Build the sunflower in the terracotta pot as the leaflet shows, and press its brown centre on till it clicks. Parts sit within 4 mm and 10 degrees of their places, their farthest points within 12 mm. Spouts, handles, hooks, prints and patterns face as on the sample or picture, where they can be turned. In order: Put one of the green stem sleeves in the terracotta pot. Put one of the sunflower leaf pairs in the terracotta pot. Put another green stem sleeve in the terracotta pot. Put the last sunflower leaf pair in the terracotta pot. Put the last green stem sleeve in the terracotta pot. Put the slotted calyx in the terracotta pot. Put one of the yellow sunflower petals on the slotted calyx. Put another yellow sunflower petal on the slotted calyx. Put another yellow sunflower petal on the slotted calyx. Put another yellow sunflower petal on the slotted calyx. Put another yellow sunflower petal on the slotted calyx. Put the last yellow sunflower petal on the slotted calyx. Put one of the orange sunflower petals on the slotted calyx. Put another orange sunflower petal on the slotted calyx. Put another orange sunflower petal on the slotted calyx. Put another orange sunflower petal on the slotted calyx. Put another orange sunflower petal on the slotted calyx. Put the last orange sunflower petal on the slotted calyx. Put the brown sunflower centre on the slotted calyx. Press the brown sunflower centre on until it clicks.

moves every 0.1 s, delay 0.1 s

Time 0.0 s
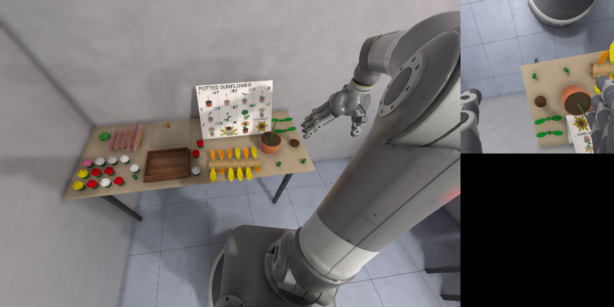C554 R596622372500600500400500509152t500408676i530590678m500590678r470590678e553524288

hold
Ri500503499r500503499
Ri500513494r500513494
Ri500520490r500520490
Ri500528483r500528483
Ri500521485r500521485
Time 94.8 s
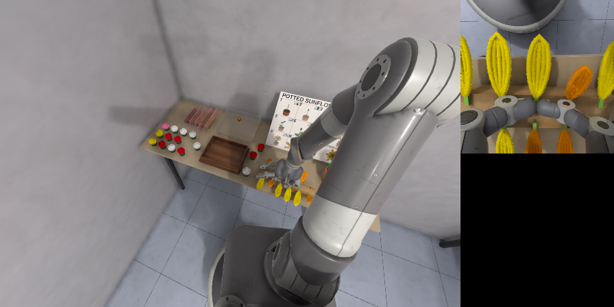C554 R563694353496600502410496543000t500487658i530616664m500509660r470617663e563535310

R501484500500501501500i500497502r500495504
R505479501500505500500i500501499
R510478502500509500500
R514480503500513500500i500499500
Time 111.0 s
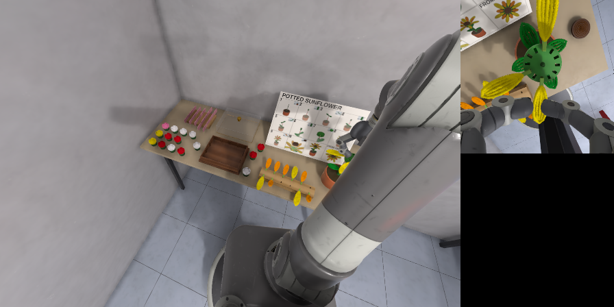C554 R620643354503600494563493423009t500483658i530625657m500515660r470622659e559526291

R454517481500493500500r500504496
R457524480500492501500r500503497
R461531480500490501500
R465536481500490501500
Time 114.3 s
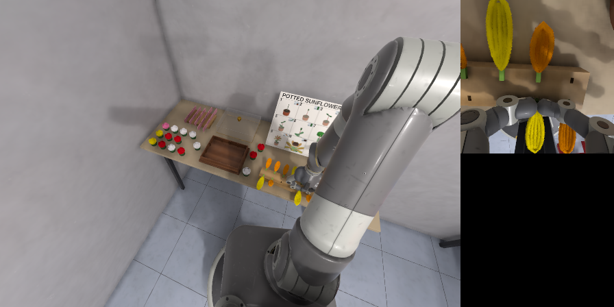C554 R584693343504600498591496459000t500487659i530624657m500509660r470624657e561534309

Ri500494505r500492506
Rt500501499i500495504m500498499r500492506
R500497500i500494504r500493505
R500489500
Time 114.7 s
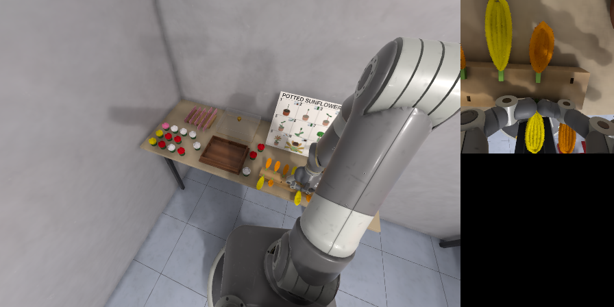C554 R584693343504600498591496459000t500487658i530618663m500509660r470615665e561534309

R500479497i500495503r500497502
R501472492i500496503
R504466486500499500500
R508461480500498500500
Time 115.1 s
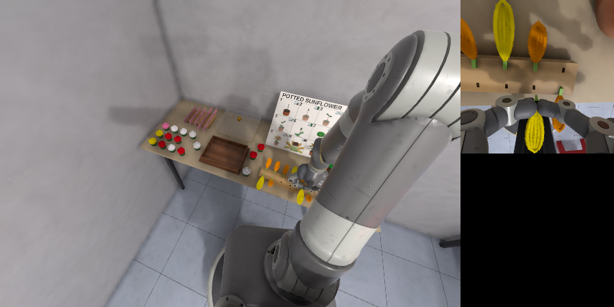C554 R584683341504600499591496459000t500487658i530612667m500509660r470611667e558530301

R510457478500497500500
R512455481499496500500
R514453489499495500500
R517453498499493500500
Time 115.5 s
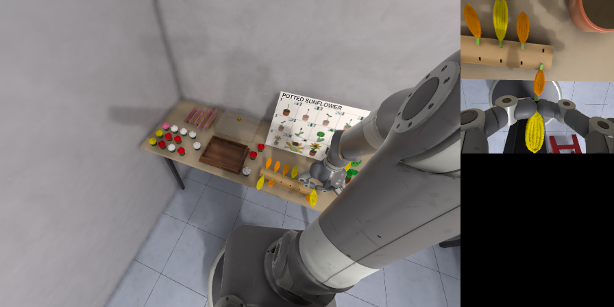C554 R589664333504600499593496464000t500487658i530610668m500509660r470611667e552522279

R521455508499491500500
R526459516499490500500
R532467521498488500500
R538477524499486500500
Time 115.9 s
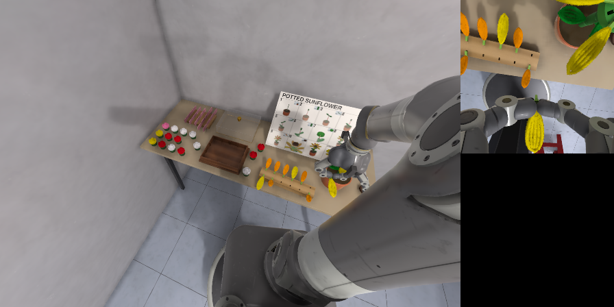C554 R597647336505600500597495475000t500487658i530610668m500509660r470611667e548521269

R543486526499485500500
R546494524499486500500
R546502522500486500500
R544507520501486500500
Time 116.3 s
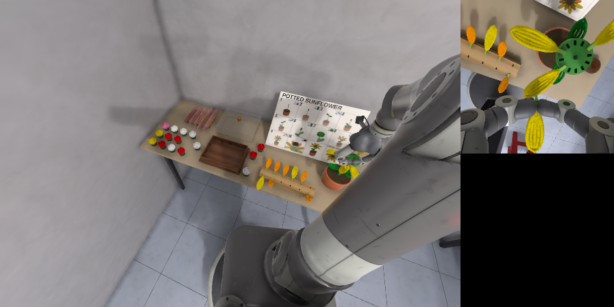C554 R617640347504600499600496499000t500487658i530610668m500509660r470611667e555523281

R537510515501488499500
R525512510501492499500
R514510505501496499500
hold
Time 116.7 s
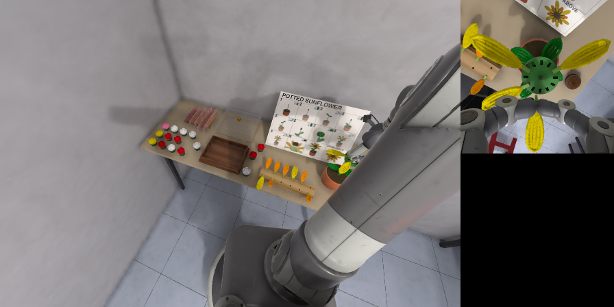C554 R630644353504600500599496514000t500487658i530610668m500509660r470611667e565528293

hold
hold
R500500501
hold
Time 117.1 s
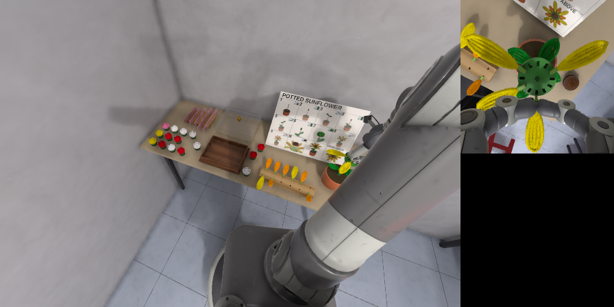C554 R632645354505600501599495515000t500487658i530610668m500509660r470611667e566528293

R500502501499500500500
R500504501499500501500
R501505501
R501504500
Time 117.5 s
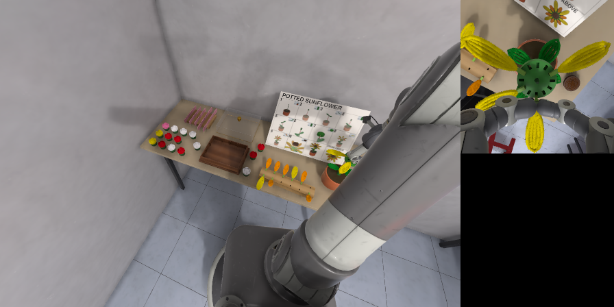C554 R632646354504600500599496515000t500487658i530610668m500509660r470611667e566529295

R500505500
R499506500
R500504500
hold
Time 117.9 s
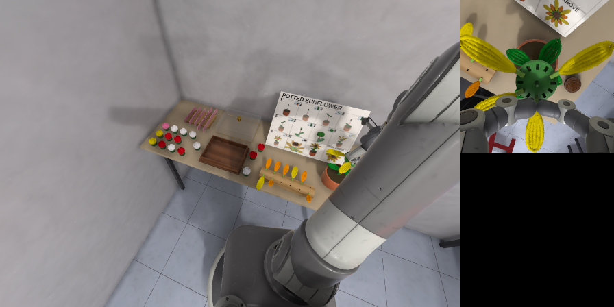C554 R632648354504600500599496515000t500487658i530610668m500509660r470611667e567529295

hold
R500502500
R500504500
R500505500
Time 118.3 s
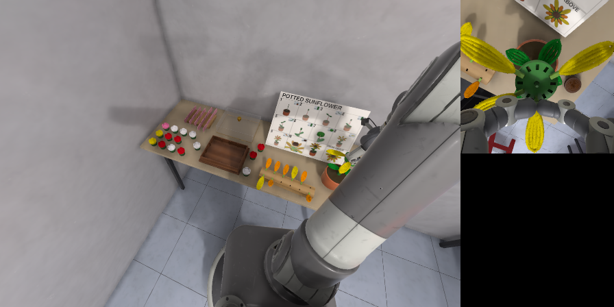C554 R632649354504600500599496515000t500487658i530610668m500509660r470611667e567529296

R500505500
hold
hold
hold
